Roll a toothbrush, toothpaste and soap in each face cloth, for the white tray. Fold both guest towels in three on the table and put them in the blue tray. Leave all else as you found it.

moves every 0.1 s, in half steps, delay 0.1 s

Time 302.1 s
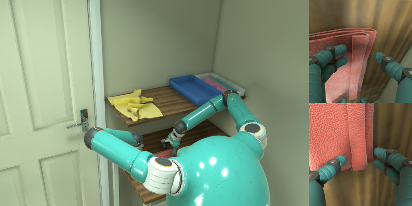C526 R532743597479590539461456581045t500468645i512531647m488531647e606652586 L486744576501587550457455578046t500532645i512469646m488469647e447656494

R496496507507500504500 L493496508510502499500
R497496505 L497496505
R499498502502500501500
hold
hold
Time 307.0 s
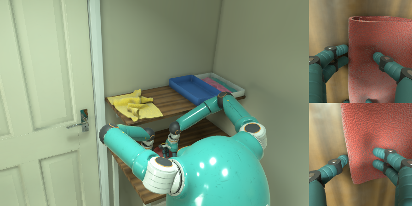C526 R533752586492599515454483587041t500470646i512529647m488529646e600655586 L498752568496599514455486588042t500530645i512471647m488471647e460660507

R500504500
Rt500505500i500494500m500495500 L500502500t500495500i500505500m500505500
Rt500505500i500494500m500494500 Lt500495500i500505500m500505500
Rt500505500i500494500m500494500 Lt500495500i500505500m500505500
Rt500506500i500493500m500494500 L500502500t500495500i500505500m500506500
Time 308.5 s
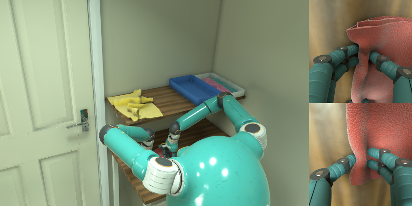C526 R532752586492599515454483587017t500485646i512520647m488519647e599655586 L498752568496599514455485588016t500524646i512489647m488491647e460660507

Li500507499m500507499
Li500507499m500507499
Rt500508497 Li500506499
Lt500496499i500503499m500503499
Lt500491498i500505498m500505498
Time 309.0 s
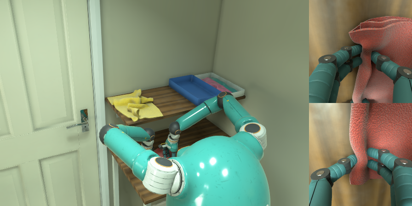C526 R532752586492599515454483587015t500487645i512519647m488518647e599655586 L498752568496599514455485588012t500526646i512495647m488497648e460660507

Lt500488496i500507496m500507496
Lt500488496m500508496
Li500506497
hold
R505494496503500502500 L501492498505500503500
R506476490510500506500 L505474491515500509500e494466494
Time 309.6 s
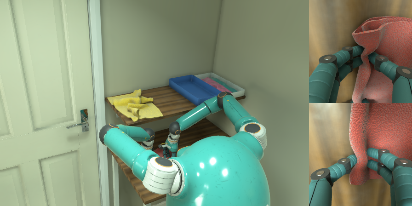C526 R532752586492598515454482587014t500487645i512518647m488518647e599655586 L498752568496599515455485588006t500521645i512498646m488497647e460660507

R511454481516500508500 L511452481522500511500e488446488
R517434471518500509500e521450496 L518434469522500511500
R523426462m500492498e525444494 L524426460514500508500
R525418459e527442493 L525418459507500504500
R526414457496500495500t500507497e522442490 L525416459498500499500
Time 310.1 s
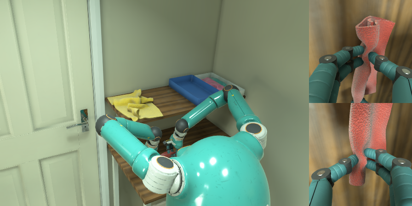C526 R536736579486595527456470584008t500488645i512513646m488515646e605645585 L502736561488594531458467585005t500521645i512498645m488499646e457647503

R523412458493502489500e514440488 L523414458493500496500
R517406464491502488500m500495498e511436481 L520408463490500497500
R515410467489502487500 L517408468490500497500
R511432478492500490500m500495499 L512430479493500496500
R503470490494500494500 L505472491
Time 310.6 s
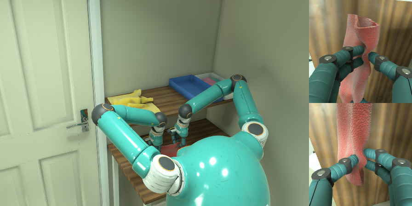C526 R541714569493597522455478586008t500488645i512513646m488514645e610629581 L507714552490596526457472586005t500521645i512498645m488499646e456631497

hold
hold
hold
hold
hold
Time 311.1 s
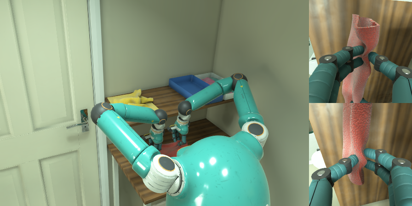C526 R542710568496598519454481587007t500488645i512513646m488513646e610627581 L508711551491597525457474586005t500521645i512498645m488499646e455629495

L500500500
hold
hold
hold
hold
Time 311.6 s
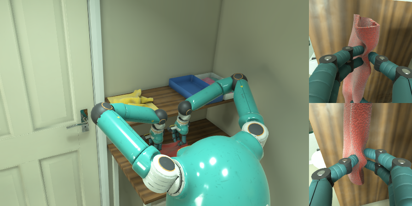C526 R542710568496598519454481587007t500488645i512513646m488513646e610627581 L508711551491597525457474586005t500521645i512498645m488499646e455629495

hold
hold
hold
hold
hold
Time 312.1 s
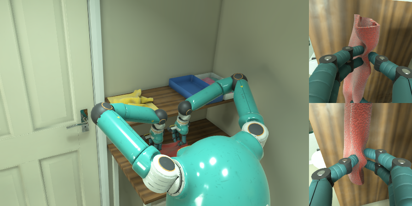C526 R542710568496598519454481587007t500488645i512513646m488513646e610627581 L508711551491597525457474586005t500521645i512498645m488499646e455629495

hold
hold
hold
hold
hold
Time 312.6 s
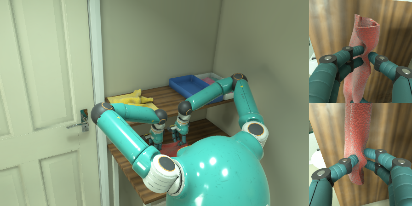C526 R542710568496598519454481587007t500488645i512513646m488513646e610627581 L508711551491597525457474586005t500521645i512498645m488499646e455629495

hold
R502456497500498500500 L503456495498498499500
R504412493498496499500 L505412487497496498500
R504392489498496499500 L508392484497496498500
R505398487498496499500e523454477 L508398484496494500500
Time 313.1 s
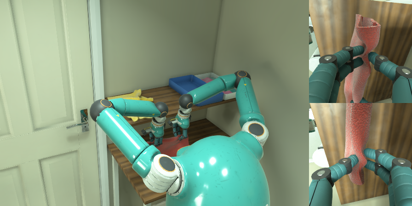C526 R542698567495598519453481586007t500488645i512513646m488513646e613623579 L509698549492597523455476586005t500521645i512498645m488499646e455624493

R504398493502496501500e525452473 L506398490499496502500
R503396495505498503500 L504398493502498504500
R503394495507498504500 L504396493502498504500
R504398493506498506500 L505398491502498504500e520452475
R503398495506498506500i500495499 L506396494504498505500
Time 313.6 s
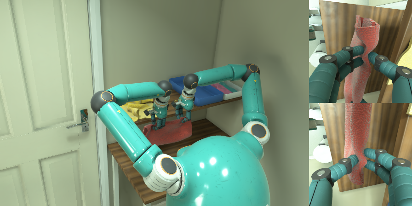C526 R543673566493597521451478584007t500488645i512513646m488513646e619611572 L510673547489597523453474584005t500521645i512498645m488499646e458612486

R503398495508498507500 L505396496506498506500
R504398498510500511500e518470474 L503398499508500510500
R504396500511502516500t500508497e527468470 L501396505512502514500
R506396501512502519500m500495498 L502396508516504516500
R506402501512504519500 L501402510514506515500
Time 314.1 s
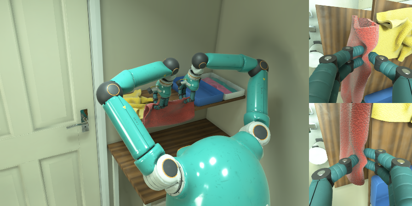C526 R544642565482594530454465582007t500489645i512513646m488514646e625603565 L511642547481593532456463582005t500521645i512498645m488499646e465600480

R505418508512506519500 L498418520514506515500
R502438515510506518500 L493440531514508515500
R501450522510506518500 L494450538514508515500
R502452520509508517500 L496452535514508515500
R501470510506504510500 L498470520508506510500
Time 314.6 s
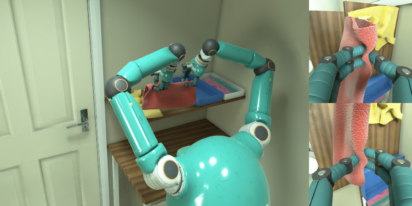C526 R545623569468586540466450579007t500489645i512513646m488514646e630600561 L510623554471585545468448579005t500521645i512498645m488499646e472594479

hold
R499500502502500501500 L497500501502500501500
R499500502
hold
hold
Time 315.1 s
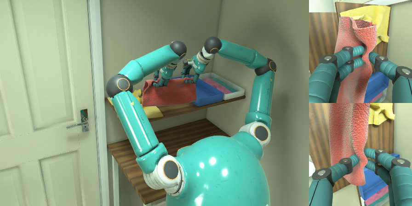C526 R545620570466584542468447579007t500489645i512513646m488514646e632600560 L509621556470583547471445578005t500521645i512498645m488499646e474593479

hold
B500500495
B500500482
B500500465
B500500450
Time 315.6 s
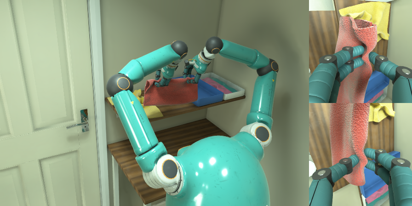C526 R548620570468584543471447580007t500489645i512513646m488514646e633600559 L512621558471583548473445579005t500521645i512498645m488499646e474593481

B500499439
B500499433
B500499434
B500500440
B500500450
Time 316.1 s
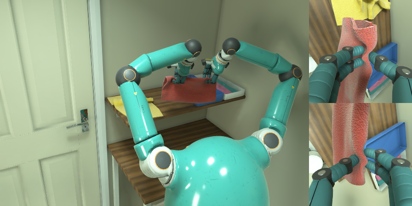C526 R573620571478584550490447584007t500489645i512513646m488514646e652600542 L535621568483583554492445583005t500521645i512498645m488499646e479593501

B501500464
Rm500494498 B501500481
hold
B500500499
B500500498
